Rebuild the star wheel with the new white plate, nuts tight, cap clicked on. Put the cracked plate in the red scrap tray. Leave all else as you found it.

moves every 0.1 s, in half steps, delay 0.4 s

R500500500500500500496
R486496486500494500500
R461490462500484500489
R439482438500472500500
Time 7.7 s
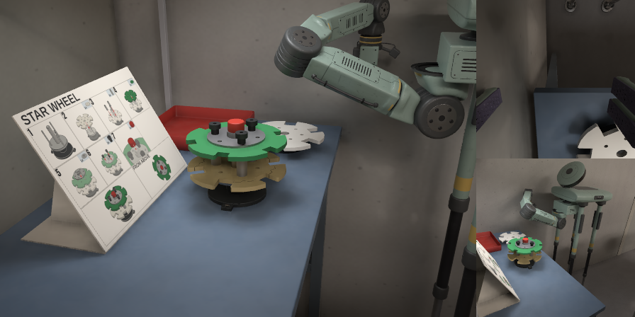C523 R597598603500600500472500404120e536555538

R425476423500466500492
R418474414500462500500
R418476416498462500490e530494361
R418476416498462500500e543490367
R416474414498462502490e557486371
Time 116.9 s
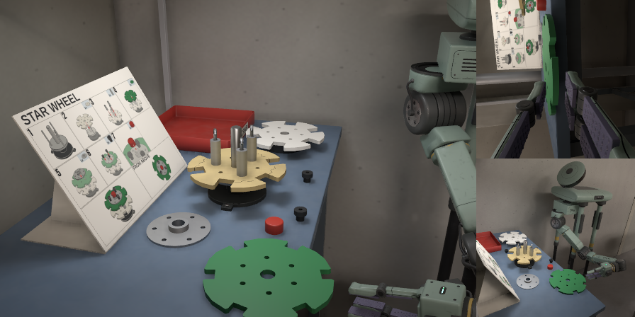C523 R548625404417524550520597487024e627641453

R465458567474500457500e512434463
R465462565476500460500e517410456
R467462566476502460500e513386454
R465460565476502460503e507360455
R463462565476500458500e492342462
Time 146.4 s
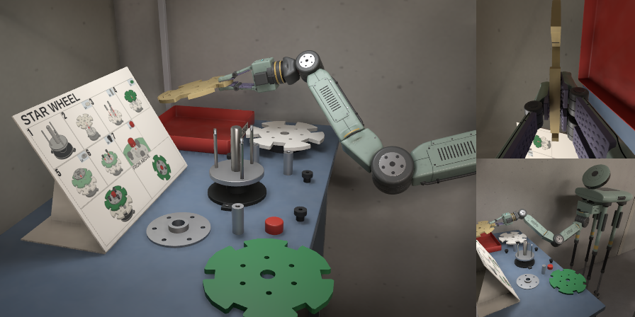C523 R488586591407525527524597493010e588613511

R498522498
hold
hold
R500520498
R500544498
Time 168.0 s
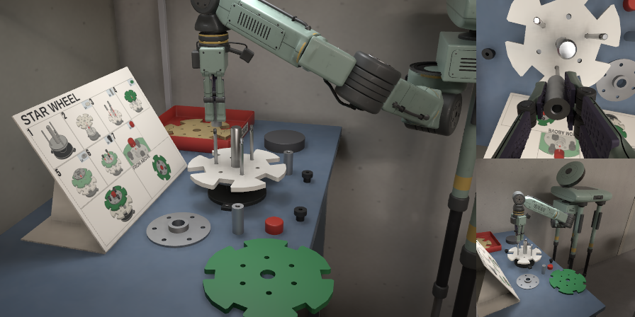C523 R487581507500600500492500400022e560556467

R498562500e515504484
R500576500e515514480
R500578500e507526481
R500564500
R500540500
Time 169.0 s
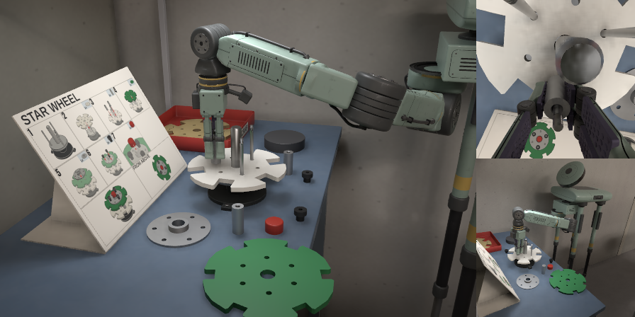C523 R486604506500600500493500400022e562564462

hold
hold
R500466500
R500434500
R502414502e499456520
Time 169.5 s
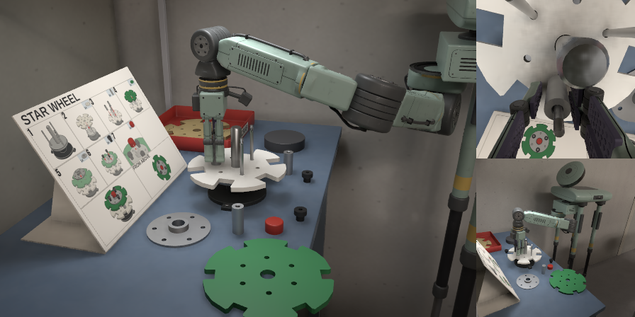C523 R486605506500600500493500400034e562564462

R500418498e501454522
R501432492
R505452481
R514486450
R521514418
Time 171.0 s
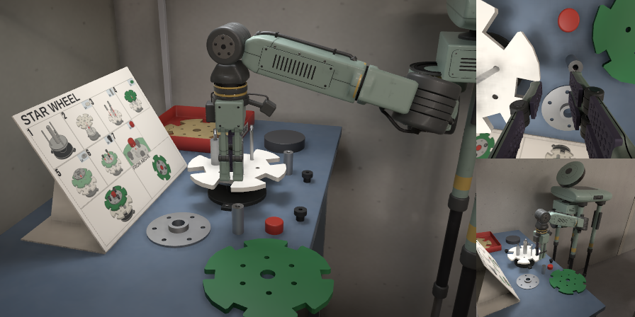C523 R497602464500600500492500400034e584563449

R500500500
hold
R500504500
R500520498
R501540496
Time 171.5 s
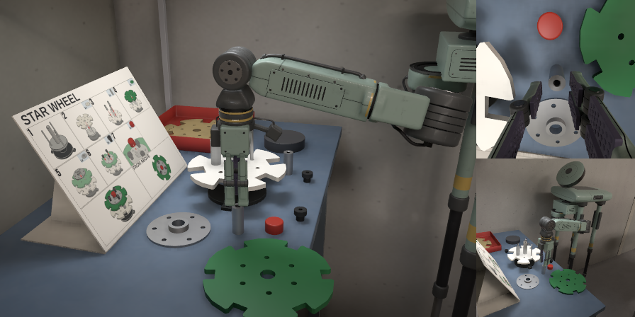C523 R498608460500600500492500400034e586566447

R500554498e505522493
R500556500e505522493
R500542500e503518494
R500528500
R502514500
hold
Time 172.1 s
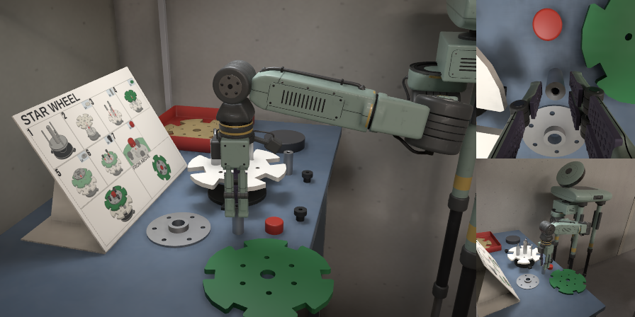C523 R498617460500600500492500400034e586571445

hold
R500500500500500500481
hold
hold
hold
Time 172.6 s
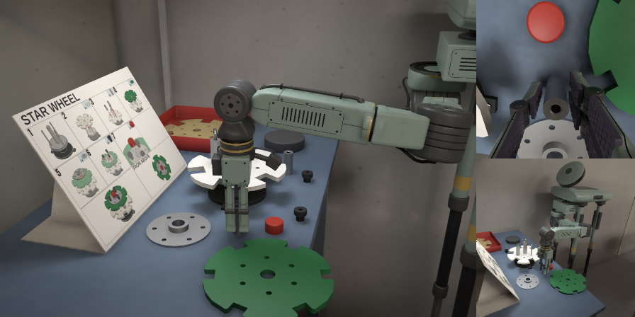C523 R498623459500600500493500400034e587573445

hold
hold
hold
hold
R500500500500500500504
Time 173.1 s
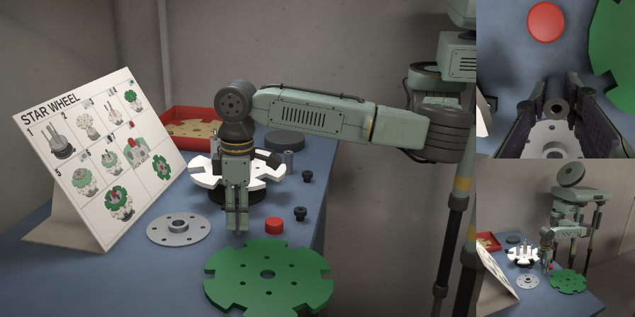C523 R498623459500600500493500400022e587573445

hold
hold
hold
hold
R500468502500504500500
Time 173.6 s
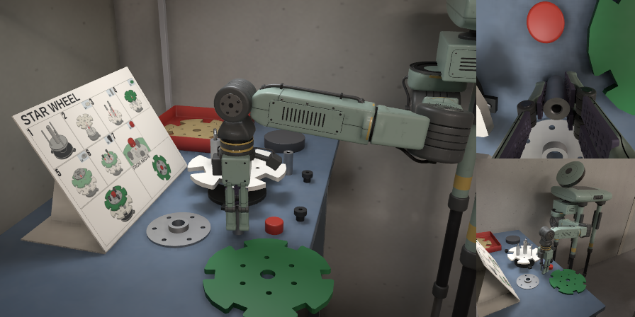C523 R498623459500600500493500400021e587573445

R499434504500510500500
R500406512500518500500e492454515
R502396525500524500500e491446519
R503392543500526500500e486446522
R505398559500528498500e482450525
R505414574500526498500e478456527
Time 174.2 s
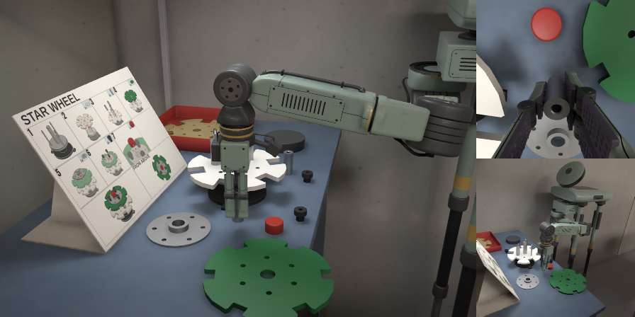C523 R498611461500600500485500401022e586568446

R507422586500526500500e473462528
R507442586500524500500e478470525
R506460580500520500500e478476523
R505488556500514498500e486492512
R504512527502510498500e494506501
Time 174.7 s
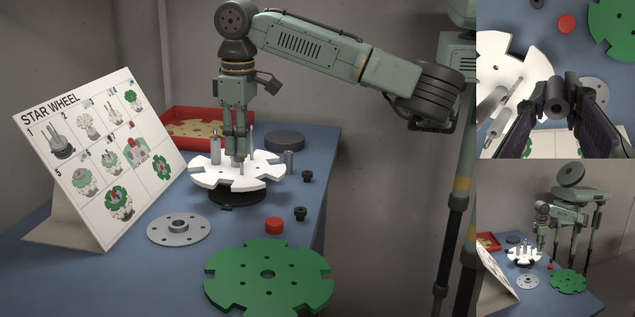C523 R500585478500600500461499408022e581555453

R500514510
R500506502
hold
hold
R500512500
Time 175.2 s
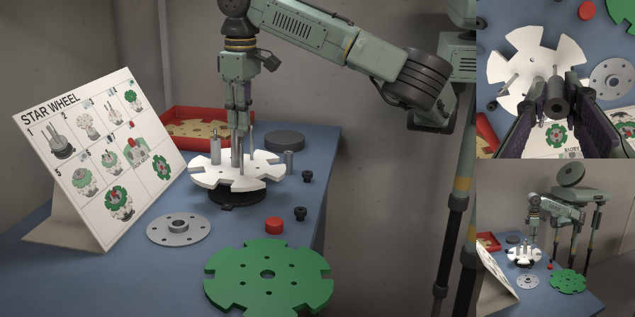C523 R501582490500600500450500414022e578553456

R500526502
R500546502
R500564500
R500576500500500500500e505534483
R500574500e509530483
R500556500e506524489
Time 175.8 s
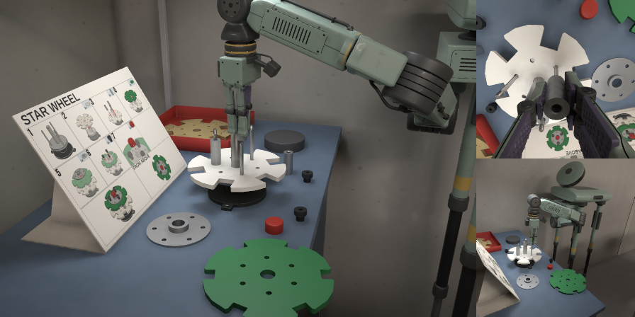C523 R501585491500600500450500413022e578556454

R500536500
R500518500
R500508500500500500512
hold
hold
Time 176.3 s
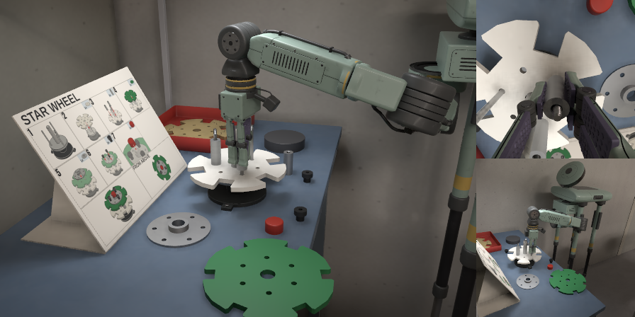C523 R501603491500600500450500413022e579563451

hold
hold
hold
R500466500
R500432500
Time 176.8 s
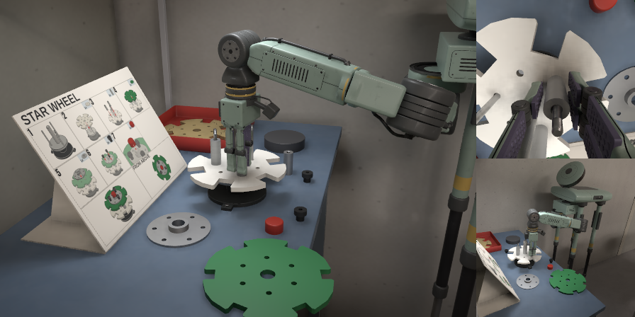C523 R501605491500600500450500413034e579564451

R500414500e497456518
R502414502e499452520
R510422514
R523440532
R544472557
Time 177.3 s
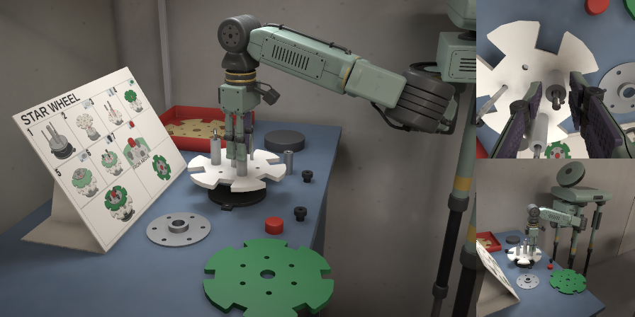C523 R501593491500600500450500413034e579558453

R559502576
R567524587
R567540589
R567552589
R564562585e496508497
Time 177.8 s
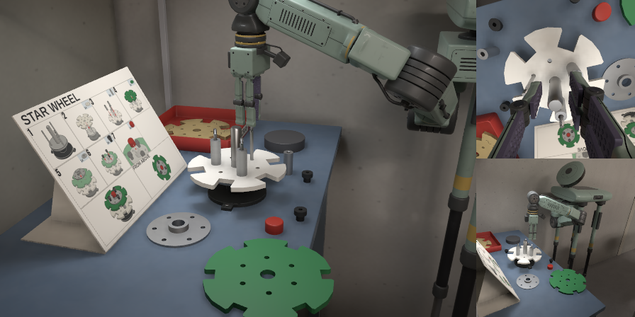C523 R510581502500600500450499413034e580552455

R555576573e488522496
R545586560e479536495
R527576537
R512556516
R505528505
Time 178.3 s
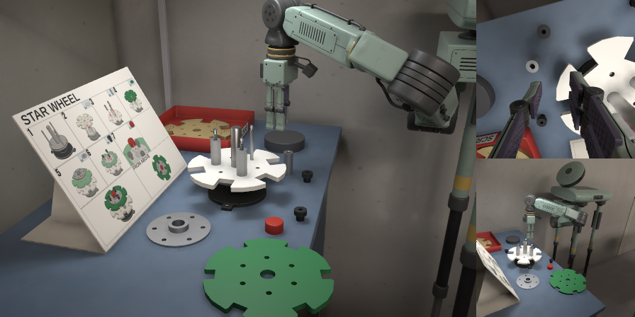C523 R527596525500600499450499413034e579554454

R502510502
hold
hold
R500520498
R500542498
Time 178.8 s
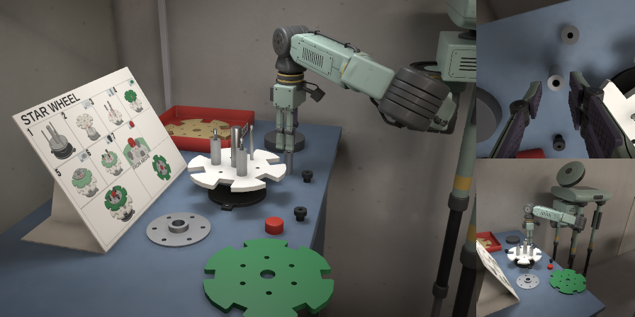C523 R531608530500600500450500413034e577560453

R498556498
R498558500e499522494
R500542500
R502526500
R500512500
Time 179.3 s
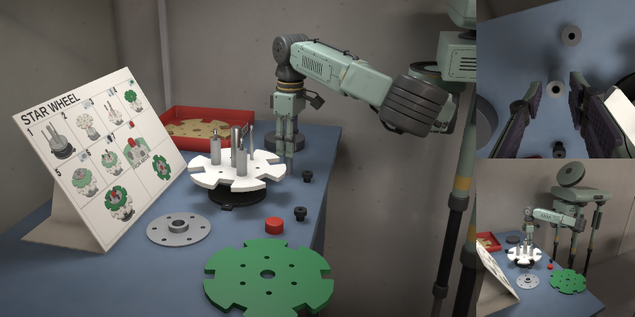C523 R531614530500600500450500413034e576563452

R500504500
hold
R500500500500500500481
R500500500
hold
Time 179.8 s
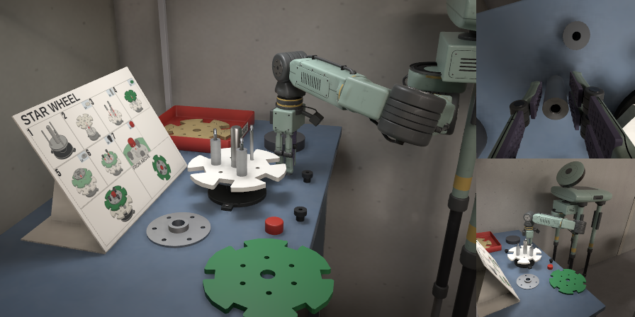C523 R531623529500600500450500413034e576567451

hold
hold
hold
hold
R500500500500500500504
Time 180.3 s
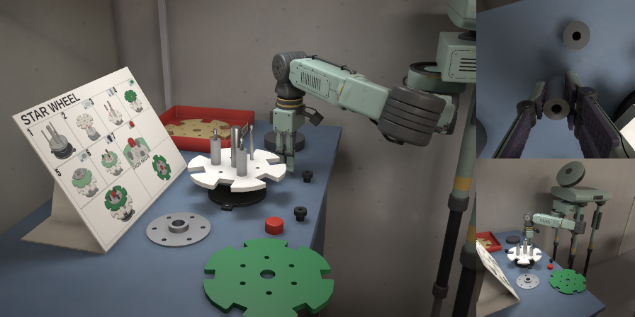C523 R531623530500600500450500413022e576567451

hold
hold
hold
hold
R498468500500482500500
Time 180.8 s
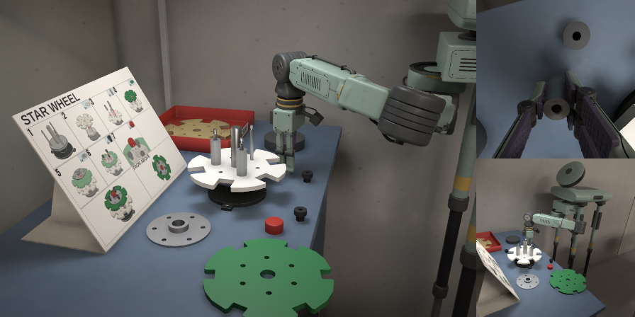C523 R531623530500600500450500413022e576567451

R496436497500460500500
R491408493500434500500e522430514
R482396485500416500500e525424518
R468392475500408500500e512450516
R455398467500408500500e492482513
R442410456500426500500e479494515
R435424449498448500500e479490517
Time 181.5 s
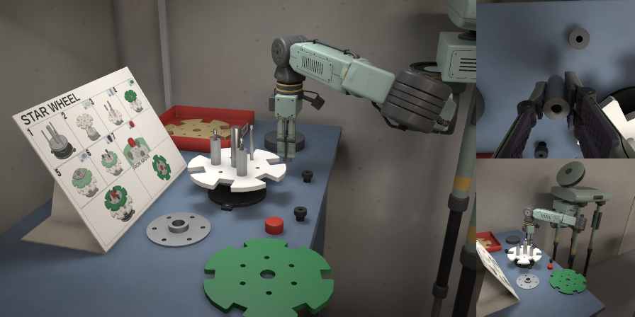C523 R529608528500600500485500401022e580554454

R431440447498472500500e481486519
R437462452e483490516
R457490467
R477512480
R491516493
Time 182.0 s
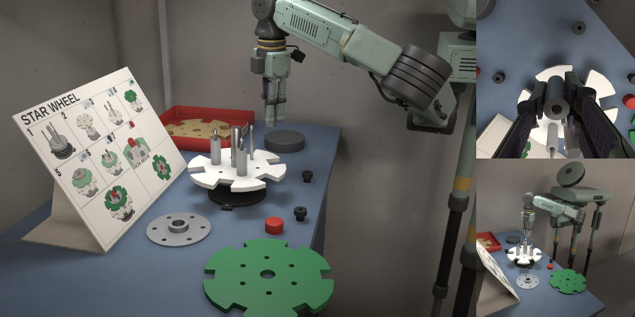C523 R515583517501600501549500413022e576550458

hold
hold
hold
R498512500
R498526500
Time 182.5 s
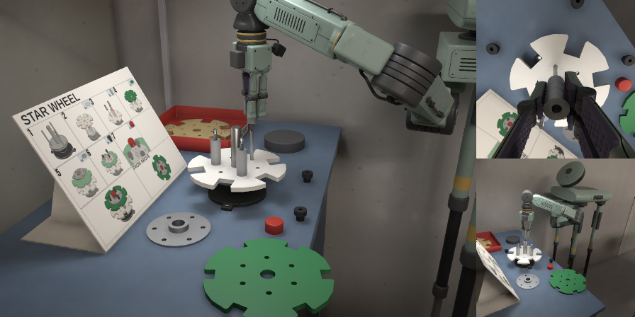C523 R507582511500600500550500413022e574551459

R500546500
R500562500e504526485
R500574500e505530483
R500572500
R500558500
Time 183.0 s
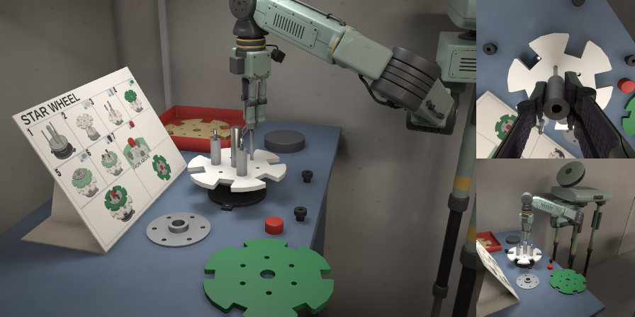C523 R507587511500600500550499413022e574554458

R500536500
R500518500
R500508500500500500512
R500502500
hold
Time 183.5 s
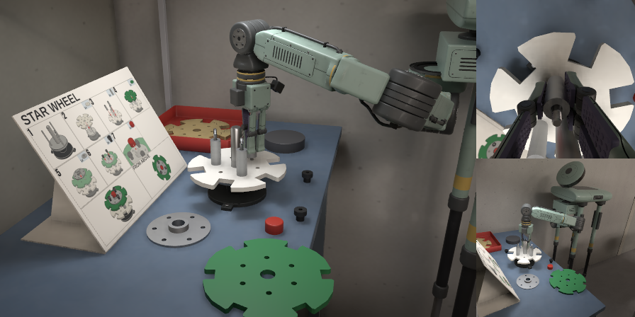C523 R507604511500600500550500413022e574562454

hold
hold
hold
R500466500
R500434500e502466512
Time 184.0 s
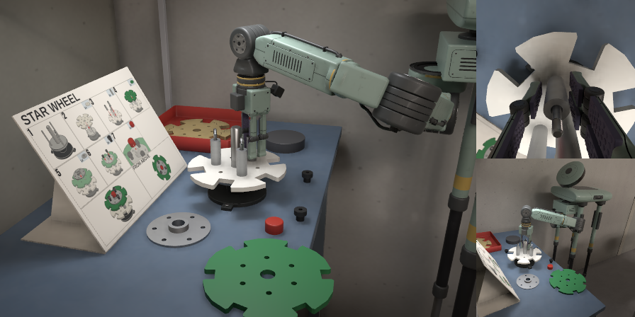C523 R507605511500600500550500413034e574562454

R502414502e503454519
R502414498502498502500e506460515
R505432483505496509500e523480496
R512454461510494516500e551500472
R525480429516492525500e588534443
R533500404522488530497e617568427
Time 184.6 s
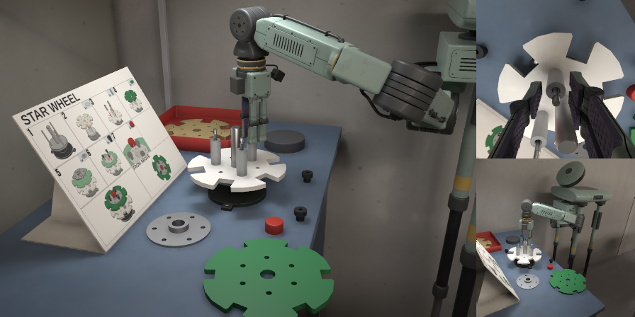C523 R507591511500600500550500413034e575554457

R539516393525488532500e630592431
R540526389527488535500e636610444
R539530391527488533500
R536530398526488530500
R521520441513494518500
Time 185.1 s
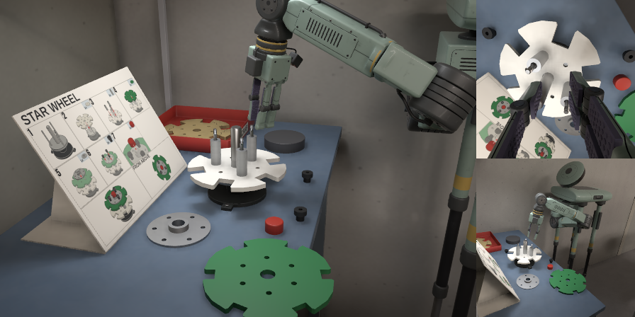C523 R513583494479597513554523419032e600566443

R507508479e498558500
R500502498500500500500e467544501
R509514469509496507500e514556504
R526526425521492522497e561586514
R538534397528490529500e562626528
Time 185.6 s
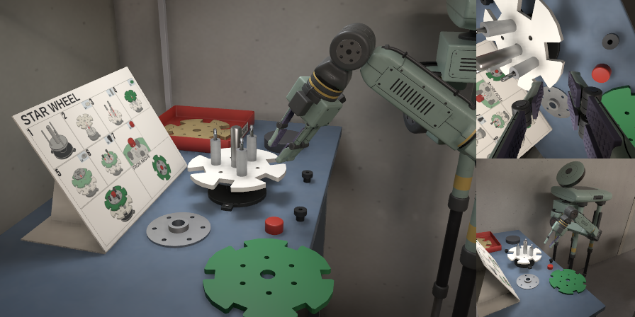C523 R521589471454584528552551431031e620592438

R539538393530490531500e532642541
R537540394530492531500e506634550
R537542394530492529500e486618552
R537542394532492529500e487586545
R537544396532494529500e488560535
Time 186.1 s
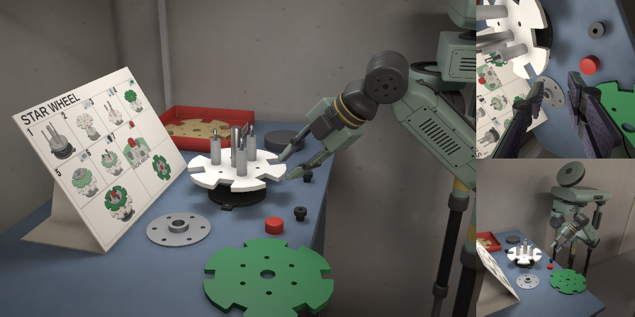C523 R526594457442573536547566441028e628611441

R537544392532494529497
R533544396532496527500
R530546399532498527500
R527548405530498527500
R515544428523498520500
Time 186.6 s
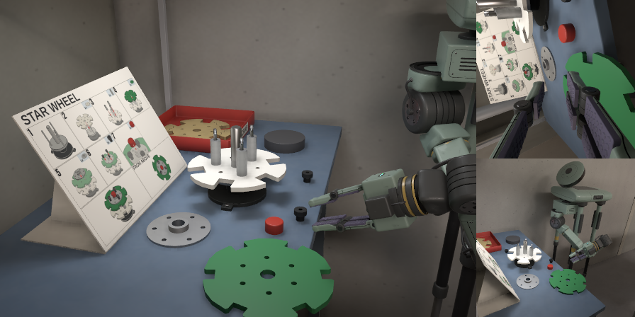C523 R537605428422540548526591468028e627639453

R500534462514498512500
R492518485507498507500
R494506497
hold
R500498500500500498500
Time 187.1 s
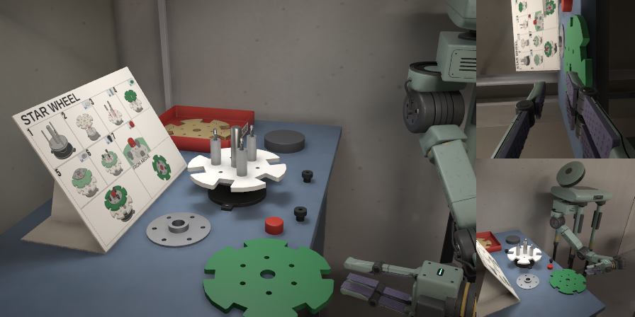C523 R545619401415503553502600498025e621639453

hold
hold
R498514500
R498536500
R489542504
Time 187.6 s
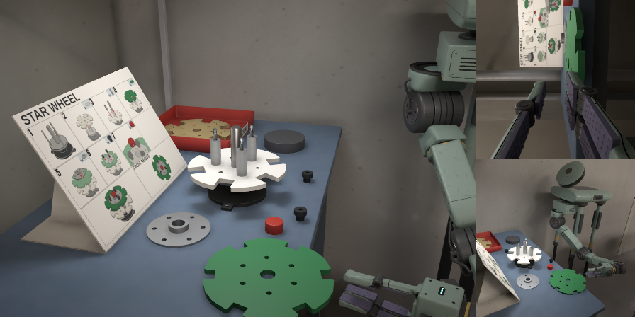C523 R544621400415500553500600500025e621640453

R478536513e498516510
R464524523
R453510529
R451502531
R462500524
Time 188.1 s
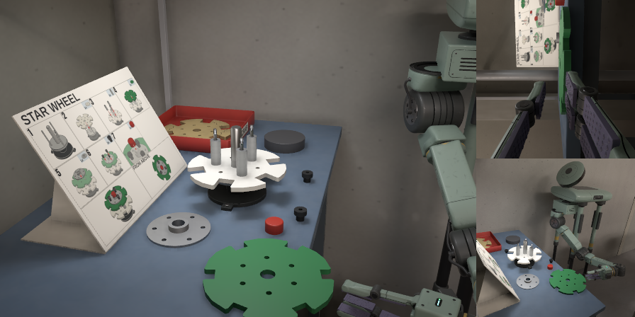C523 R542628401415500553500600500025e620642455

R478500513
R491500505
hold
R500498500500500500475
hold
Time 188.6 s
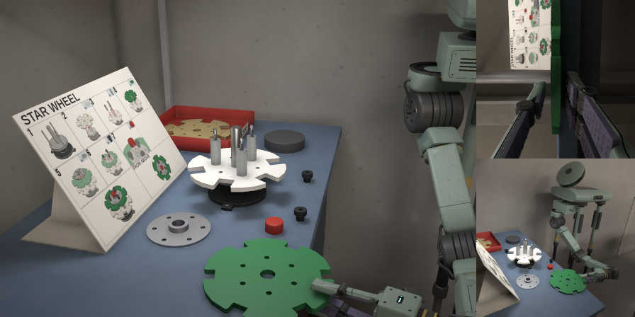C523 R531630408415500553500600500025e617647458

hold
hold
hold
hold
hold
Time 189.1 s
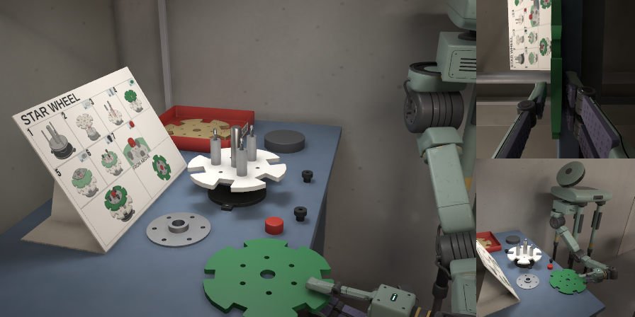C523 R531630408415500553500600500015e616647458

hold
hold
hold
R500472502502504502500
R499442504503510505500
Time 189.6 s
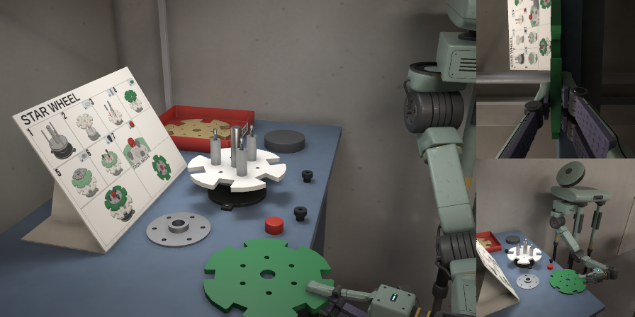C523 R531630408415500553500600500010e616647458

R498414510501516504500e489456470
R495400519501520504500e485448465
R489398531501522504500
R483406544502522502500
R479414557502522502500
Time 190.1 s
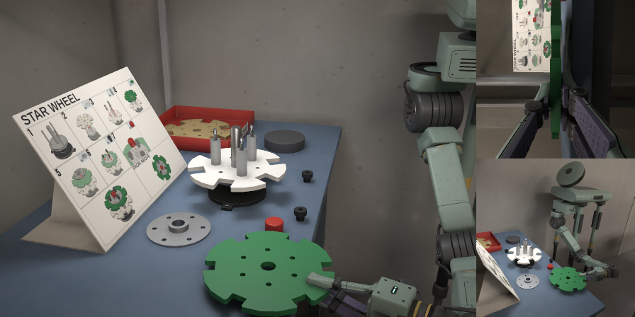C523 R531624409417499556500600501010e615644456

R473422569502524502500
R469438580504524503500e472490498
R466450588504524503500
R465462592502522502500
R462470597502524502500
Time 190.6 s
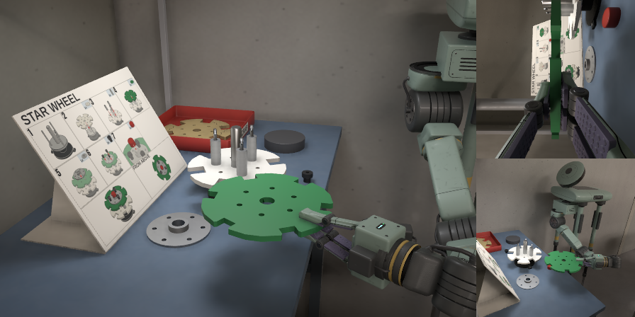C523 R527598419430499572499600500010e609632449

R463480595502524502500
R460484597502524500500e461508514
R460486597502522500500e463508514
R460490599502522502500e459508516
R463496595502522502500
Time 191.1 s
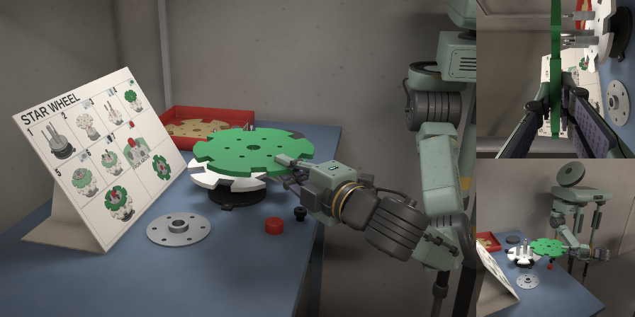C523 R518585443448499585499600501010e600631450

R466502590502522500500
R475512567502518500500
R486520540504512501500
R494516515
hold
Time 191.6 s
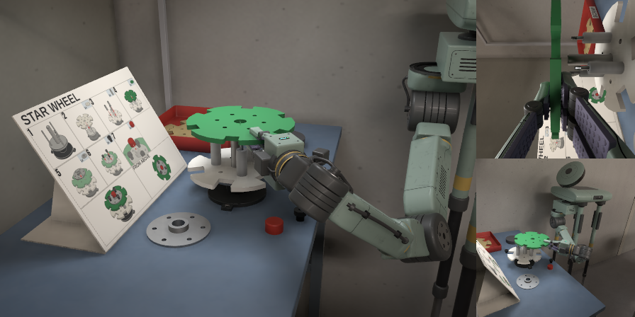C523 R506583472470499595499600501010e587633456

hold
hold
hold
R500502500
R500508500
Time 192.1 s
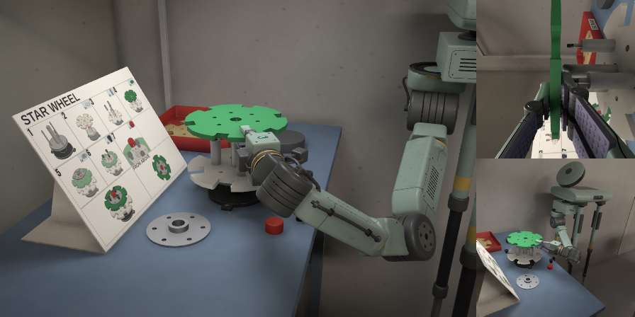C523 R503586480477498597499600502010e584635458

R500510500
R500508500
R500508500
R500510500
R500510500
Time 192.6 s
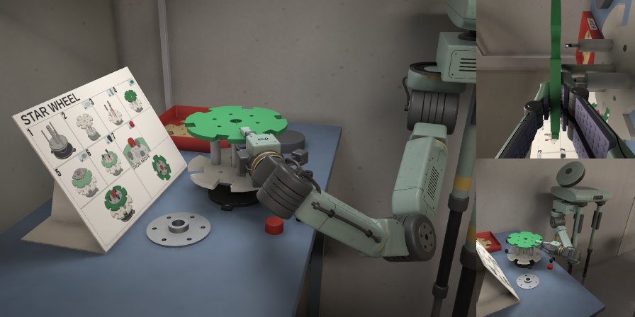C523 R503588480477498597499600502010e584636458

R500508500
R502504500
hold
hold
R500498500
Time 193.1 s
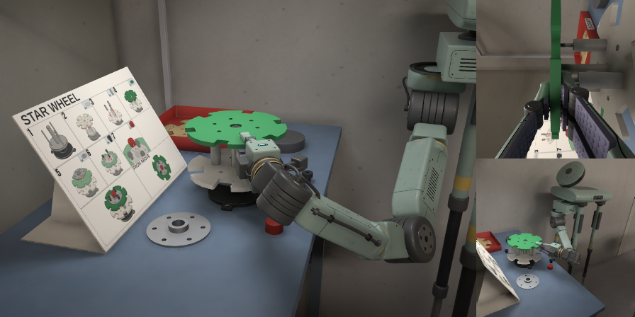C523 R503590480477498597499600502010e585637459

R500502500
R500514500
R500526500e508508501
R500526500e508508501
R500518498502500500500e503508505
R500510500
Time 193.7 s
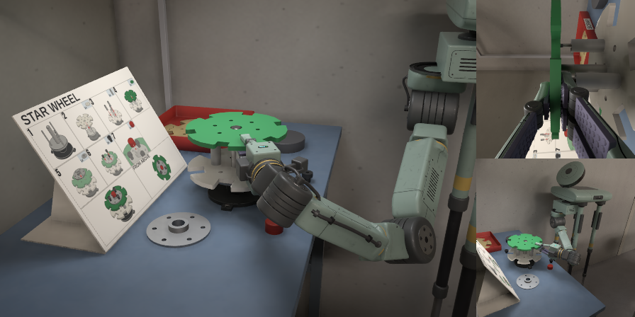C523 R503592480477498597499600501010e585638460

R500504500500500500514
hold
hold
R500502500
hold
